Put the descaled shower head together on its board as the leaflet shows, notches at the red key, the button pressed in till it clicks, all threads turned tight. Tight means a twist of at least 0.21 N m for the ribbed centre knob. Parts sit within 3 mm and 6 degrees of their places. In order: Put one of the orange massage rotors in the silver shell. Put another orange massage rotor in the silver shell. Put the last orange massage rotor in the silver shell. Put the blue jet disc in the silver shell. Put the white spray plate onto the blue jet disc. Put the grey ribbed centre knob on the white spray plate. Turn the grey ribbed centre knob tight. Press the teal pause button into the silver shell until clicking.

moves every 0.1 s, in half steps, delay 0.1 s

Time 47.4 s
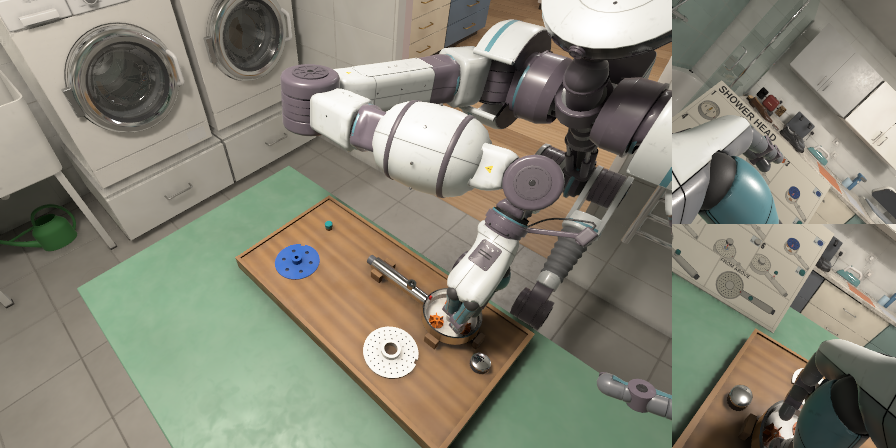C546 R549656342499600499422498437011t521536652i523580654m509556579e483602435 L563608276406519527529508595119t521513652i530370654m506370654e669701322

R498462499t500498501m500499505
R500478500i500501500m500500503
Rm500500503
hold
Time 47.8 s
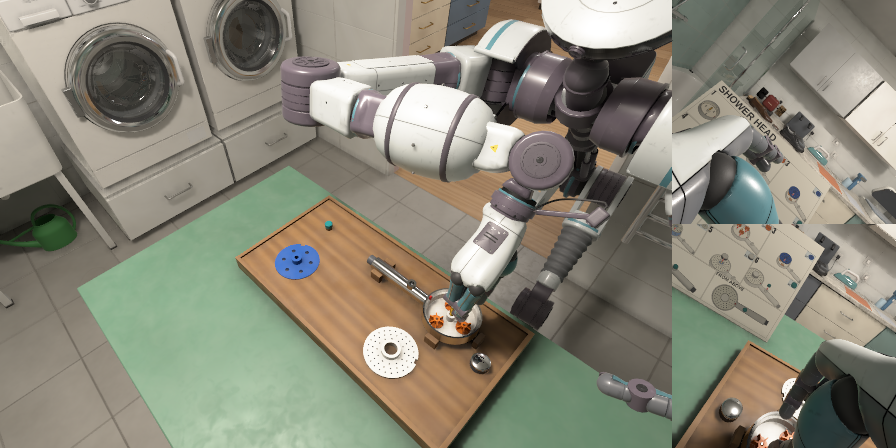C546 R548648342499600499422498437014t521534653i523582655m509555586e483598435 L563608276406519527529508595119t521513652i530370654m506370654e669701322

Rm500500503
hold
Rt500495501i499507501m500500502
Rt499481503i498520502m500500502
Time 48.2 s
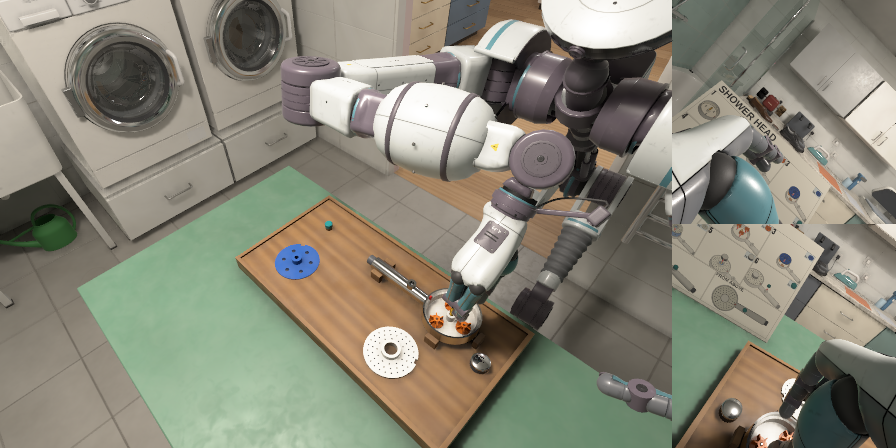C546 R549648342499600499422498437015t521534653i523583655m509555590e483598435 L563608276406519527529508595119t521513652i530370654m506370654e669701322

Rt500467502i498536500m500500502
Rt501464499i500537497m500500502
Rt501472496i501524496
hold
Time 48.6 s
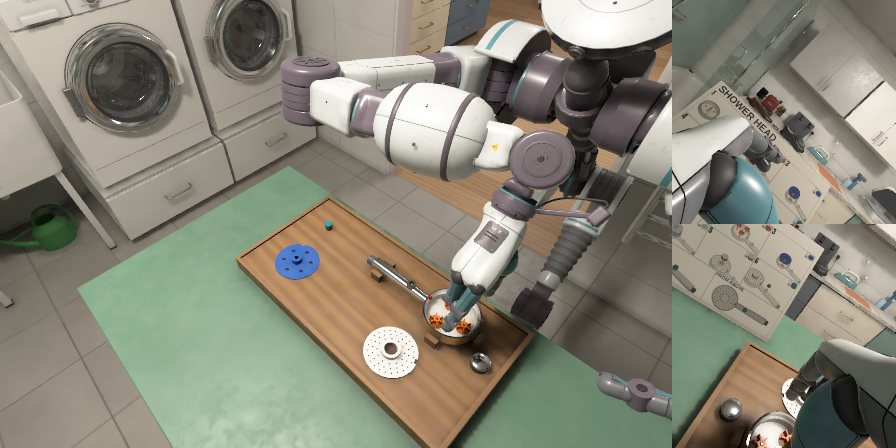C546 R549648342499600499422499437066t521501656i521619656m509555592e483598435 L563608276406519527529508595119t521513652i530370654m506370654e669701322

Ri500503499
hold
hold
hold
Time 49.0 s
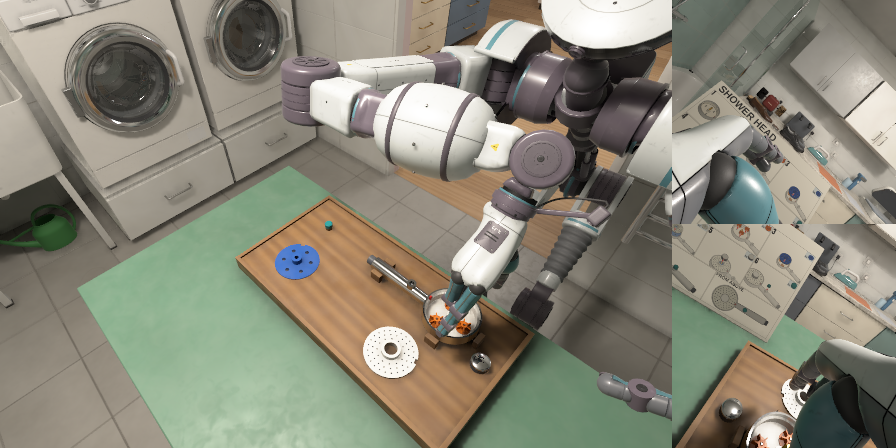C546 R549648342499600499422499437085t522486652i522629653m509555593e483598435 L563608276406519527529508595119t521513652i530370654m506370654e669701322

R484502510t500508502i500497501e492494520
R467504519t499512502i499494502
R446504532t499513501i499491501
R435504541t500512500i500490501
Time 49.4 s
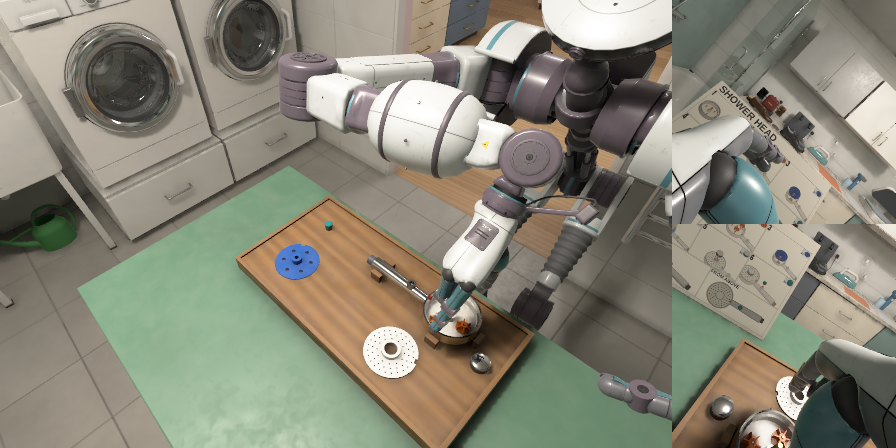C546 R544648345499600499422498437073t522496654i521624654m509555593e482598439 L563608275406519527529508595119t521513652i530370654m506370654e669701322

R428506545t500509500i500491500e469514589
R428506545t500509500i500491500e472512592
R428506545499500502500t500508498i500490500e476508593
R430508545t501510492i500490496e481510590
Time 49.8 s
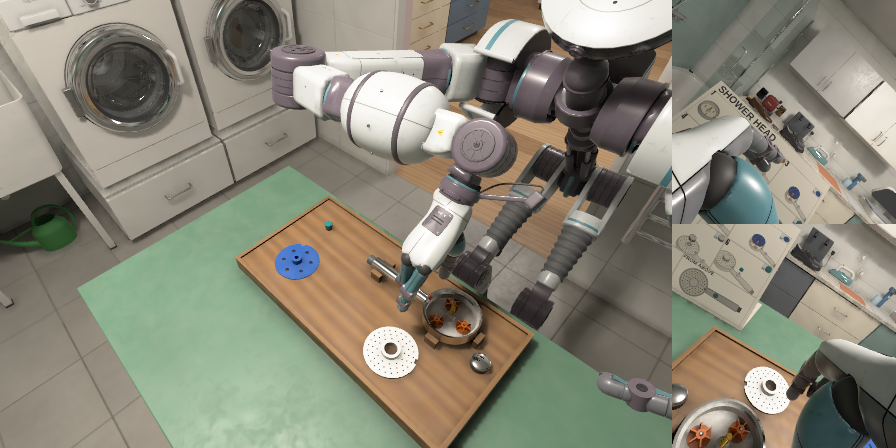C546 R530649354499600499422498437054t521509653i521611655m509555593e476600456 L563608276406519527529508595119t521513652i530370654m506370654e669701322

R428506545t502510486i501490491
R428504545t502510482i502491486
R427506547t501505490i503491485
R428506545t500503494i501496492e495512591
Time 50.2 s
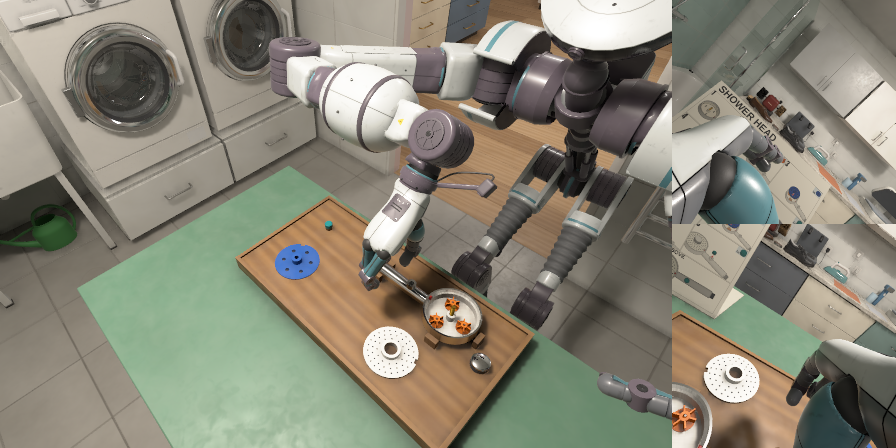C546 R515651364498600499422498437032t524523637i523596642m509555593e472603475 L563608276406519527529508595119t521513652i530370654m506370654e669701322

R428508545499500502500t500502498i499501501e500508588
R428506545t501504498i500499502m500500499e503510587
R428508545t500499499i500499497m500500501e505514587
R426508544t500500502i500498499m500499500e508514584
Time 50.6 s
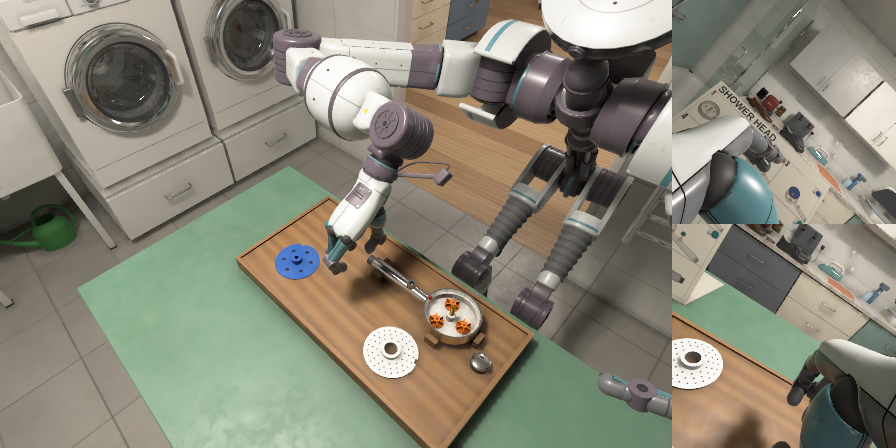C546 R500652373497600498422497437028t524526633i524593639m509555592e472606493 L563608276406519527529508595119t521513652i530370654m506370654e669701322

R426506544t500505500i501494498m500500497
R428506545498500501500t500500499i500500498m499500500
R428506543t500500499i500500499m500500501
R428506545i500501499m500500502
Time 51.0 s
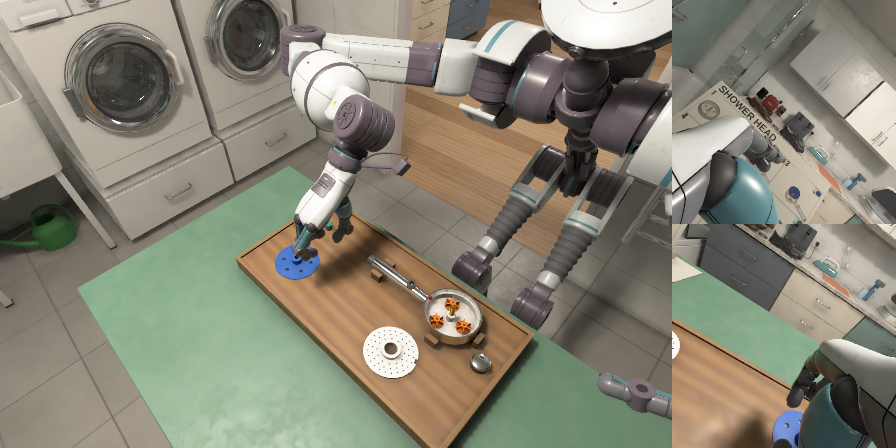C546 R485653383497600498423496437025t524527633i525590636m508554592e474609510 L563608275406519527529508595119t521513652i530370654m506370654e669701322

R430506543t500498500i500501499e518504564
R433506540i500501499
R446504532
R461504524
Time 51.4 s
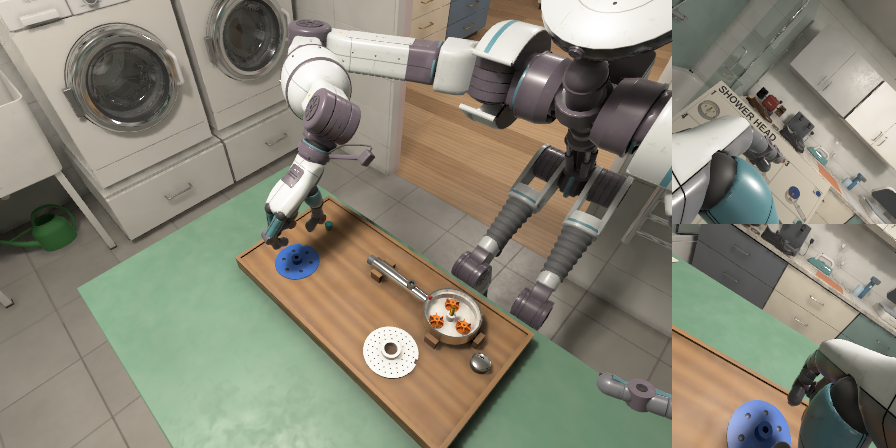C546 R470655391497600497422496437028t524525633i525591635m509554593e478611523 L563608276406519527529508595119t521513652i530370654m506370654e669701322

R479502513
hold
hold
R505510489t500501500i500498500
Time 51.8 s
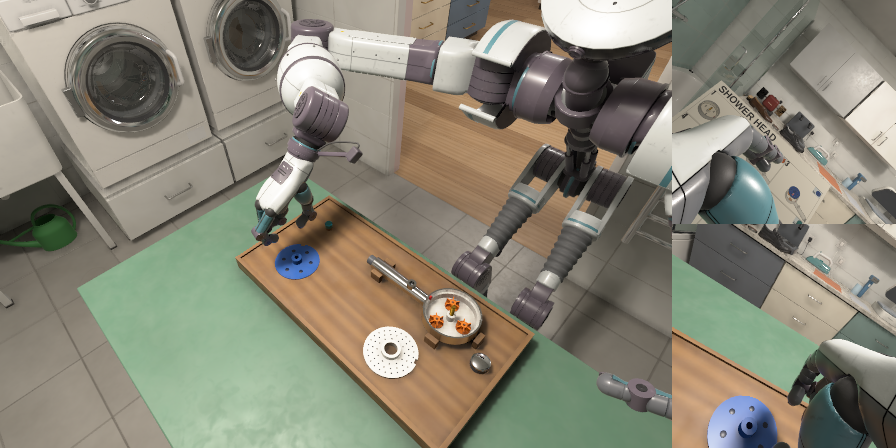C546 R467655394497600497422496437028t524525633i525592635m509554593e479612527 L563608276406519527529508595119t521513652i530370654m506370654e669701322

R510520480t500505500i500495500
R513534472499500502500
R513542471t500504500i500495500
R511548478t500503500i500496500
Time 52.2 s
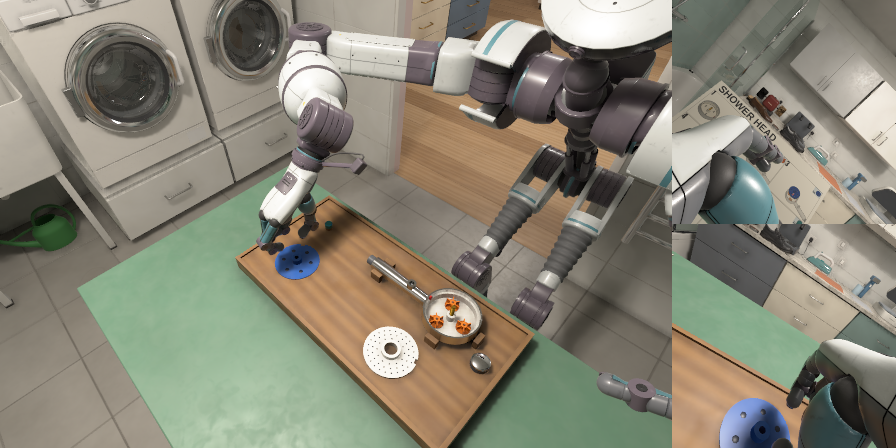C546 R469660390496600497422495437022t524529633i525587635m509554593e478613524 L563608276406519527529508595119t521513652i530370654m506370654e669701322

R505546489e497508491
R501538498t500502500i500499500
R500526500t500499500i500498500
R500516500t500503499i501495499m500500497
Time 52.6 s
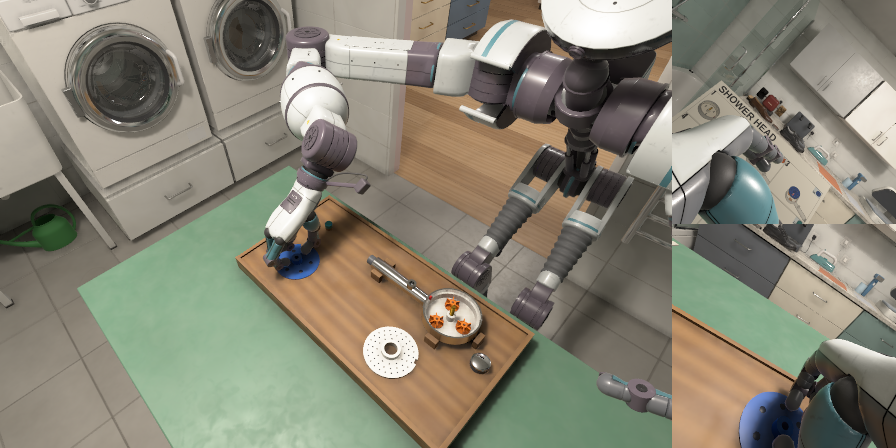C546 R469668387496600497422495437017t524532633i525584635m509554593e477615521 L563608276406519527529508595119t521513652i530370654m506370654e669701322

Rt500501500i500501500m500500501
Ri500502500m500500501
hold
hold
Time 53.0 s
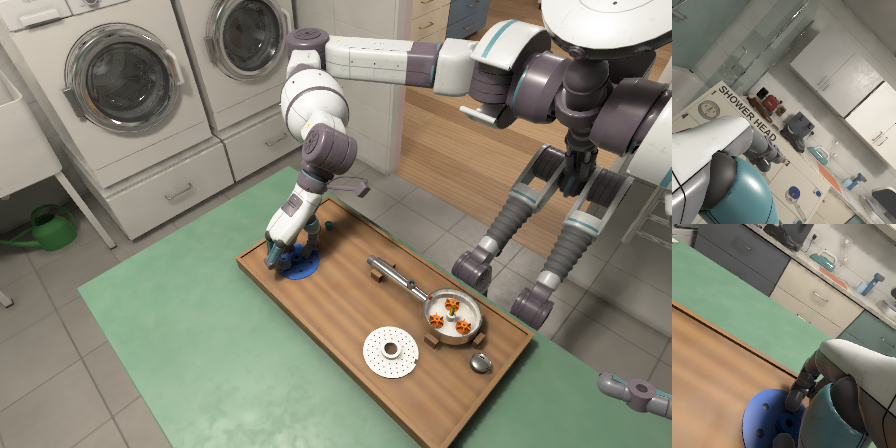C546 R469670387496600497422495437016t524533633i526584635m509554593e477616521 L563608276406519527529508595119t521513652i530370654m506370654e669701322

R500502500
R500504500
R500506500
R500500500
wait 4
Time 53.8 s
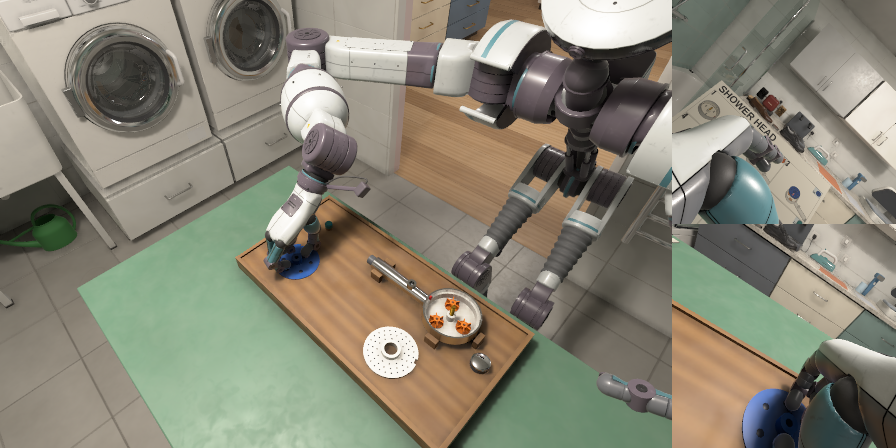C546 R469670387496600497422495437016t524533633i526584635m509554593e477616521 L563608276406519527529508595119t521513652i530370654m506370654e669701322

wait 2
R500502500
hold
Rt500504500i500497500
Rt500505500i500496500
Ri500496500
R500502500i500496500
Rt500496500i500496500
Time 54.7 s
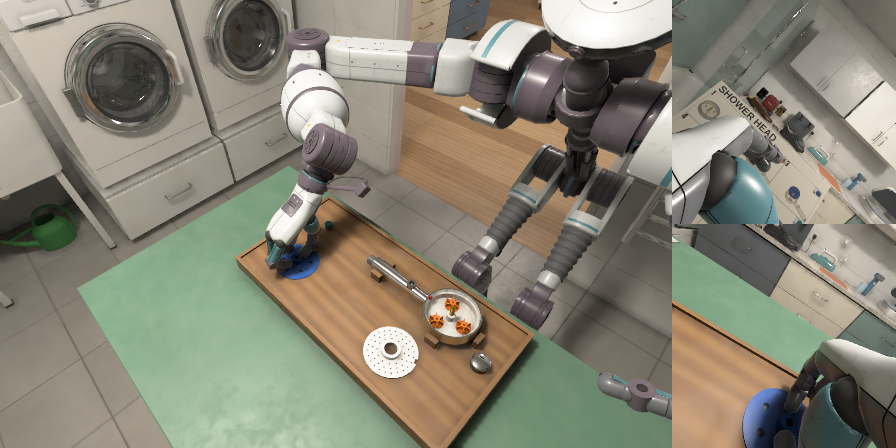C546 R470670387496600497422495437010t524537633i526580635m509554593e477616521 L563608276406519527529508595119t521513652i530370654m506370654e669701322

Ri500496500
Ri500495500
R500502500t500500501i500499500
Rt500503500i500499499m500500498
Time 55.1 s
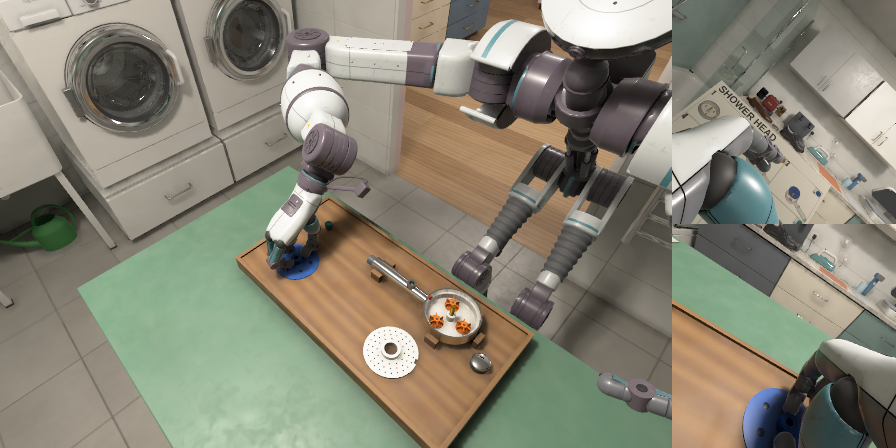C546 R469670387496600497422495437011t524534633i527575635m509554593e477616521 L563608276406519527529508595119t521513652i530370654m506370654e669701322

Rt501505499i501497498m500499496
hold
Rt501505499i501495498m500500496
R500502500m500500496
